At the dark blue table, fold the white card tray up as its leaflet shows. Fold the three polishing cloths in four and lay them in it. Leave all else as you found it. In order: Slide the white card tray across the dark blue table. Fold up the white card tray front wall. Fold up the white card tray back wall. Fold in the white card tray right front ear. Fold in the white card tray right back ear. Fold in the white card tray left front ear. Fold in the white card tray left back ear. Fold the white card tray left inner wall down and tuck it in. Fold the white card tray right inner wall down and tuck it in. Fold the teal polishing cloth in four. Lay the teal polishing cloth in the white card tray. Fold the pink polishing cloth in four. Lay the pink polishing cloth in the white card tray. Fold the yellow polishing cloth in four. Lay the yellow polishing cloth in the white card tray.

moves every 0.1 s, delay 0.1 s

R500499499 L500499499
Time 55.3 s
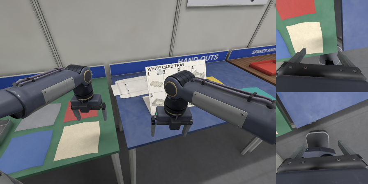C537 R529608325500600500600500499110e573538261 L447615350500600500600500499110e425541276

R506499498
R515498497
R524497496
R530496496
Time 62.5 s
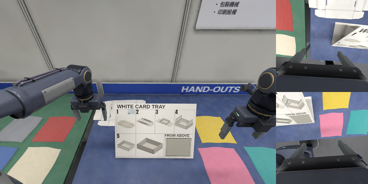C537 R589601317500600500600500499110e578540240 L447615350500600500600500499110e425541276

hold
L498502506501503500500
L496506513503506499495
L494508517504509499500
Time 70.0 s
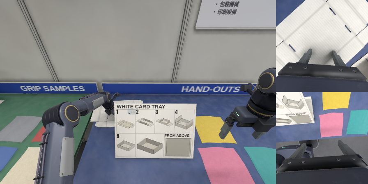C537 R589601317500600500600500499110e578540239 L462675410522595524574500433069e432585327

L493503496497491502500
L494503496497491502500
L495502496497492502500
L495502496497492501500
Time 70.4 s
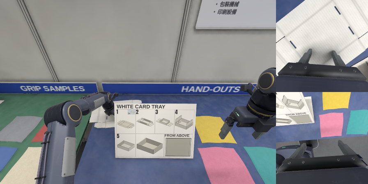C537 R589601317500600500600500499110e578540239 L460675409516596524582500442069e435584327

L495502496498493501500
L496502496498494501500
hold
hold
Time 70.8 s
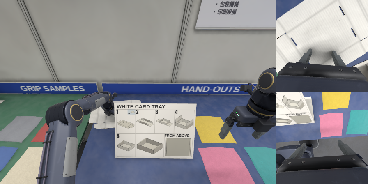C537 R589601317500600500600500499110e578540239 L458675408513597523587500450069e436583327

L499501498
L499495498499500500500
L499489498499502500503
L500488499500505500500
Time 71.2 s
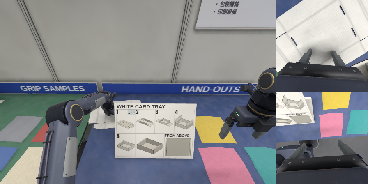C537 R589601317500600500600500499110e578540239 L458674408512597521586500450069e437582326

L499494498500508501504
L499498498500510501500
L500499498499511501500
L500499497499512501500
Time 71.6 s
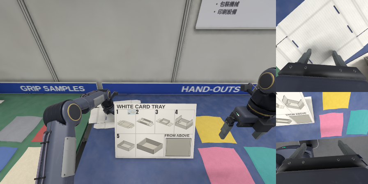C537 R589601317500600500600500499110e578540239 L458672407514597519579501439073e435582326

L499498497500512501503
L499498497500513501500
L499498497499514501500
L499499496499514501500
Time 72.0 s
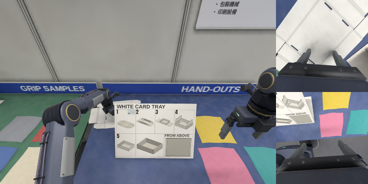C537 R589601317500600500600500499110e578540239 L458672406516598516567501425076e434583326

L499498496499515502504
L499499496499516502500
L500499496499516501500
L499499496499516501500
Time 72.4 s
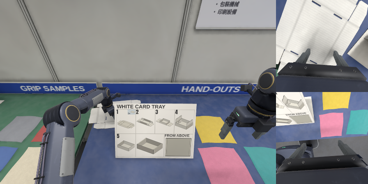C537 R589601317500600500600500499110e578540239 L457671405516598510548501412080e433585327

L499498496500517502504
L498498496500517502500
L498498496499518502500
L499499496499518502500
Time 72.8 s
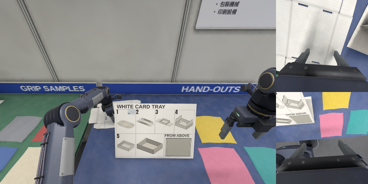C537 R589601317500600500600500499110e578540239 L457671404516599505524502403084e432587328

L499499496499518502505
L498498496499518501500
L498498496499518501500
L499499496499519502500
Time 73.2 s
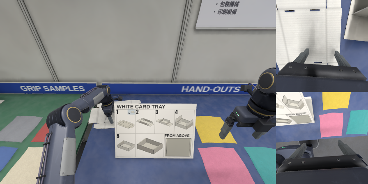C537 R589601317500600500600500499110e578540239 L456670402514599500497500400089e433590329

L500499497500519502504
L500500498501519501500
L499501499501518501500
L500502499501518501500
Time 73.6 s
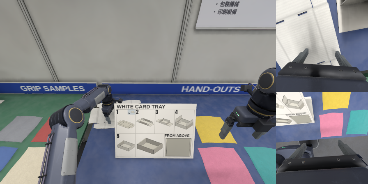C537 R589601317500600500600500499110e578540239 L456671402511599496469500405093e434591330

L501501500502518501504
L501501500502518501500
L501501499502518501500
L500501499502518502500
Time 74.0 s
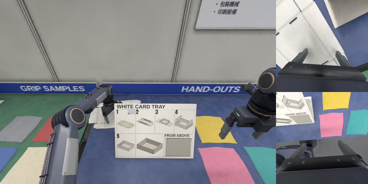C537 R589601317500600500600500499110e578540239 L457672402508600496444501417097e435593330

L500501500501517501505
L501501500501517501500
L500501500501516501500
L501501499502515501500
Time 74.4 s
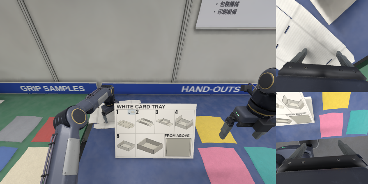C537 R589601317500600500600500499110e578540239 L457672402505600496425501434102e436594331

L501501499502515501503
L500501499501515501500
L500501500501514501500
L500501500501513501500
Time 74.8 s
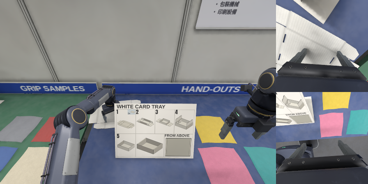C537 R589601317500600500600500499110e578540239 L457673402503600497412501453105e436594331

L500500500501513501503
L501500500501512500500
L501500500501511500500
L500501499501511501500
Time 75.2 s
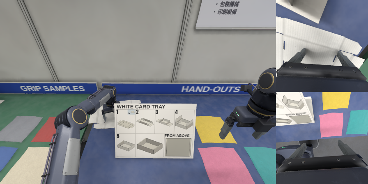C537 R589601317500600500600500499110e578540239 L458673403501600498405501470108e436594331

L500501499501510501500
L500500500501509500500
L500499499501507500500
L499500499501504500500
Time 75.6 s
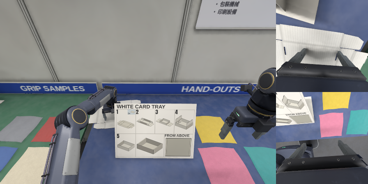C537 R589601317500600500600500499110e578540239 L458674403500600499401500484108e436594331

L499499499500502500500
hold
hold
L500500499
L501504499501500500500
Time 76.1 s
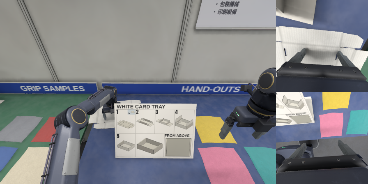C537 R589601317500600500600500499110e578540239 L458674403500600499401500487108e436594331

L501507499
L500508499
L499507500
hold
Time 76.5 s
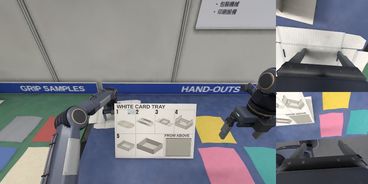C537 R589601317500600500600500499110e578540239 L458676403500600500401500487108e436595331

L499506499
L499504499500498500500
L498504498500496500500
L497503497500494500500
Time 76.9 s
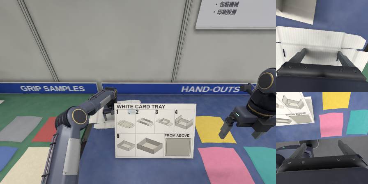C537 R589602317500600500600500499110e578540240 L458676403500600500401500486108e436595331

L497503496500494500500
L497503495500493500500
L497503495500492500500
L497503495499491500500
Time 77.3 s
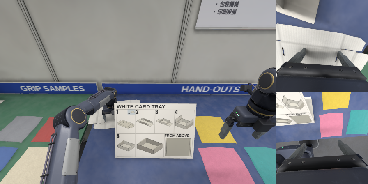C537 R589601317500600500600500499110e578540239 L457676403500600501402500479108e435594331

L496503495499491500500
L497503494499491500500
L497504494498491499500
L497504494498491499500
